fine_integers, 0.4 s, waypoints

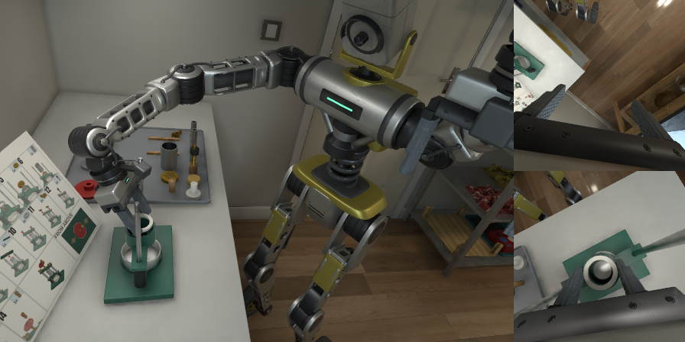R 542 -153 156, -31 31 -90, 72 70 0, 55. L 415 342 535, 0 0 -100, 0 100 0, 110. Base. Camera 813 385 739, -62 -53 -57, -72 67 17
54153,-15285,15580,-10531,-24980,-2389,5525,41520,34218,53485,-23,31409,-1,11000,0,0,0

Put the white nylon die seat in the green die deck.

54070,-15258,14584,-10451,-24832,-2542,5243,41523,34217,53489,-23,31408,0,11000,-22,0,-1
